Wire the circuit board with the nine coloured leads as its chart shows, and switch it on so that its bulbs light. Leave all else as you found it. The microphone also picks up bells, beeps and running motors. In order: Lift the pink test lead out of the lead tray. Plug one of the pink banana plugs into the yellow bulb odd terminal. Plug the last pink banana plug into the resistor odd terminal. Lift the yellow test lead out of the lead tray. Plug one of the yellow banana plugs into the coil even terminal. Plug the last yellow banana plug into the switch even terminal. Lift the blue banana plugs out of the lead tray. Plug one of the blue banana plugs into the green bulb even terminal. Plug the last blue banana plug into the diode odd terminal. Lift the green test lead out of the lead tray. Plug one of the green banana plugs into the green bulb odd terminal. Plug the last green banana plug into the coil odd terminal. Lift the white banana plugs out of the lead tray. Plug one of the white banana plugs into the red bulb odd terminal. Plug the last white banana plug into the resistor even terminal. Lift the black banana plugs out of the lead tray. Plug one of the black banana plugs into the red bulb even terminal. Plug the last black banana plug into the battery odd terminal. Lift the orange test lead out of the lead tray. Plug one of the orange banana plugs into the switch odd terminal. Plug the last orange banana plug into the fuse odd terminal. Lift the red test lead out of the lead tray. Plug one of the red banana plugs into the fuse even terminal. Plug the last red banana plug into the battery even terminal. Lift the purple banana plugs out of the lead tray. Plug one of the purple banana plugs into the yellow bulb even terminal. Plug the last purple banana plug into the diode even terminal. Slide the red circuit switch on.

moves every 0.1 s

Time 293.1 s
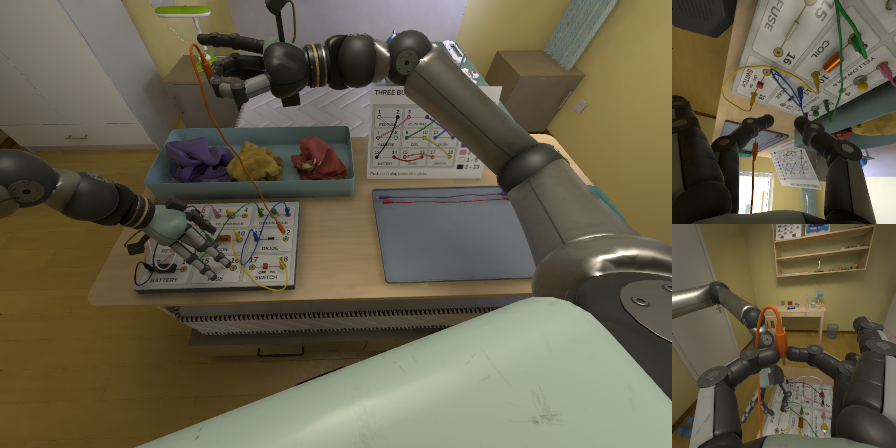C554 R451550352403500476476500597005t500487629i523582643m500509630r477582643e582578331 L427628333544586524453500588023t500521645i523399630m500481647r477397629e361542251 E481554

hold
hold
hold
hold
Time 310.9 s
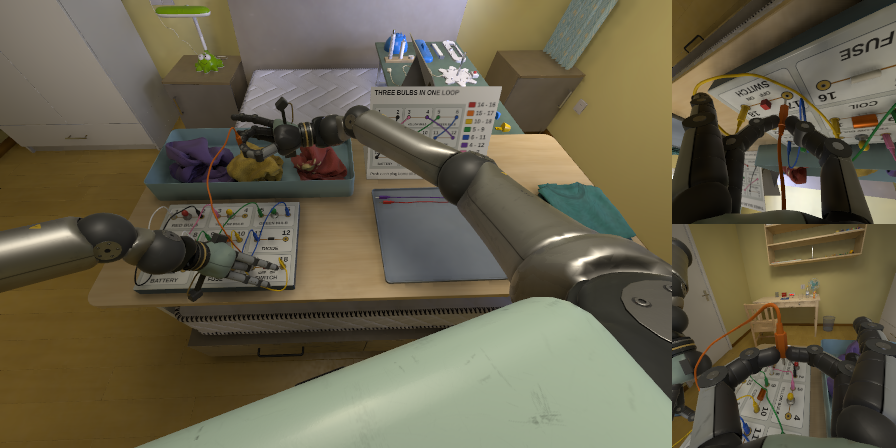C554 R441602381403500476476500597005t500487629i523582643m500509630r477582643e559585333 L441650328530588537415507552004t500510644i523414642m500488646r477413642e365555259 E481554

L501505503
L503504502
L503504502
L502505501
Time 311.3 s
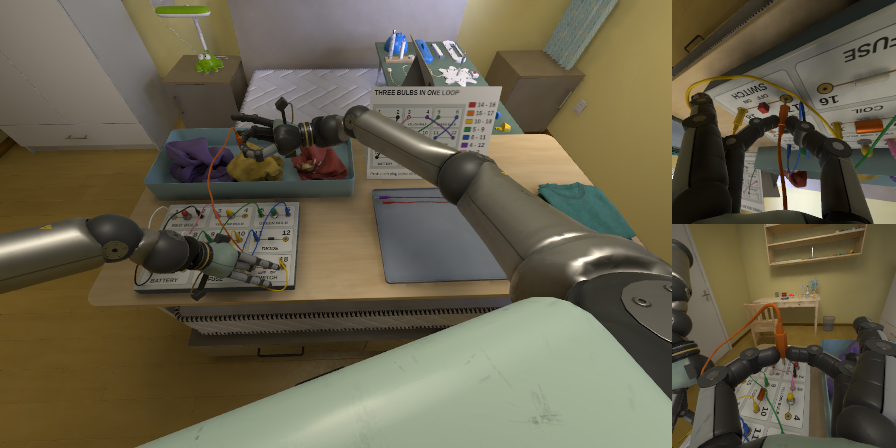C554 R441602381403500476476500597005t500487629i523582643m500509630r477582643e559585333 L441653329531588537415508552004t500510644i523414642m500488646r477413642e366556260 E481554

L500506499
hold
hold
hold
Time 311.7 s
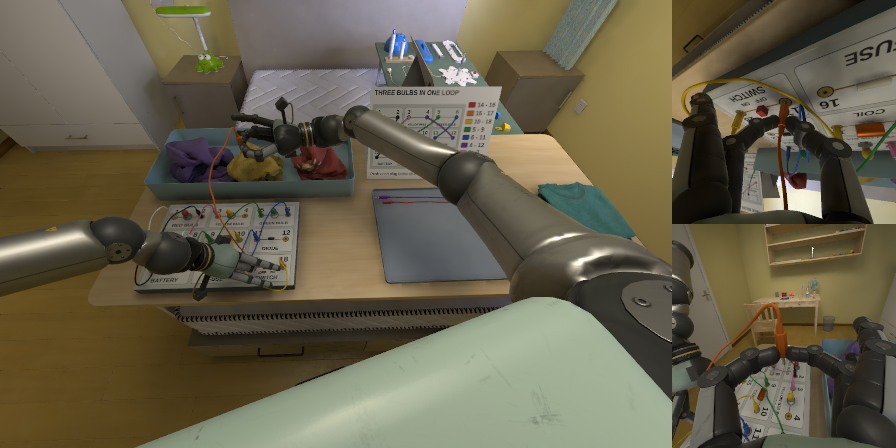C554 R441602381403500476476500597005t500487629i523582643m500509630r477582643e559585334 L441655329531588537415508552004t500510644i523414642m500488646r477413642e366557260 E481554

hold
L500503498
L500505498
L500508498
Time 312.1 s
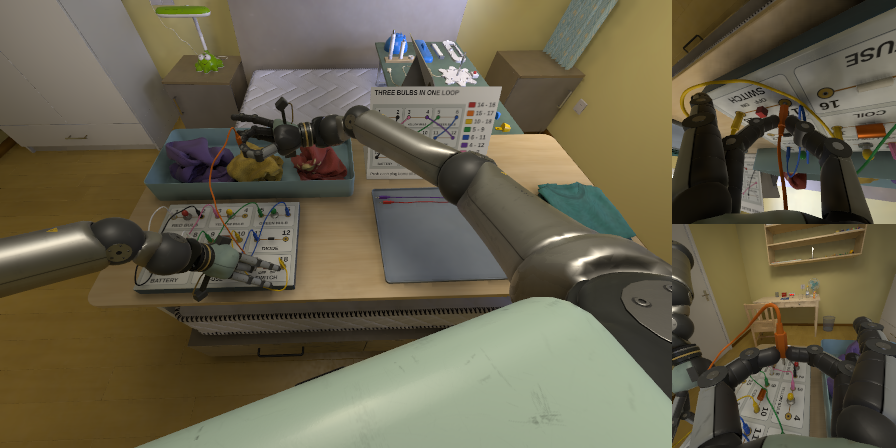C554 R441602381403500476476500597005t500487629i523582643m500509630r477582643e559585334 L441655329531587537415508552004t500510644i523414642m500488646r477413642e366558260 E481554

L500511497
L499512497e502505503
L499513496e502505503
L499510497e502503503
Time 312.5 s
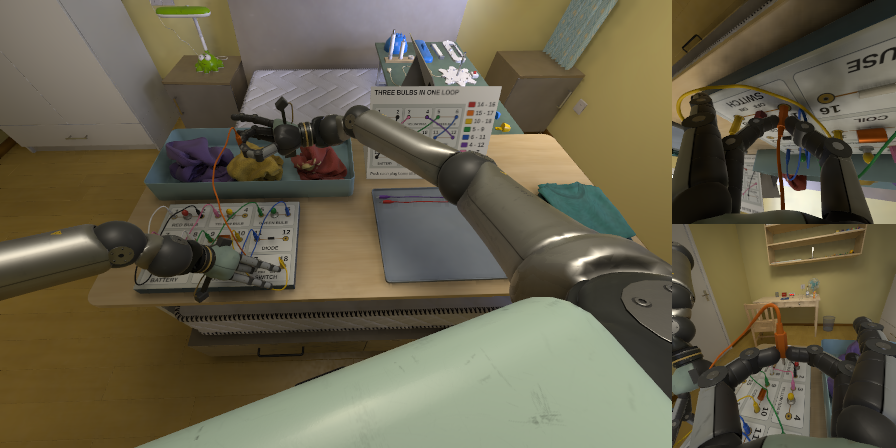C554 R441602381403500476476500597005t500487629i523582643m500509630r477582643e559585334 L441657330531587538415508552003t500509644i523414642m500488646r477413642e366558261 E481554

hold
hold
hold
L500508497t500482490i500496497m500531483r500498499
L500506498t500493496m500517492r500493495
